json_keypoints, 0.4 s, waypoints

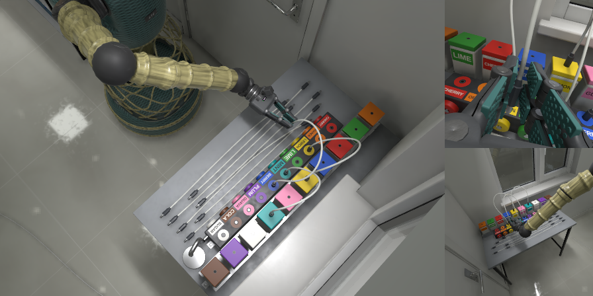R 880 6 208, 96 11 -26, 8 -99 -10, 14. Base. Camera 1115 -548 1630, -23 22 -95, 74 67 -2
{"arm": {"points": [764.8, -6.7, 239.4, 878.5, 23.1, 210.0, 881.4, -10.7, 206.6]}, "base": [0.0, 0.0, 0.000]}

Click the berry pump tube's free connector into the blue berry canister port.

{"arm": {"points": [837.6, -40.6, 213.3, 954.7, -12.8, 212.0, 957.8, -32.8, 211.9]}}
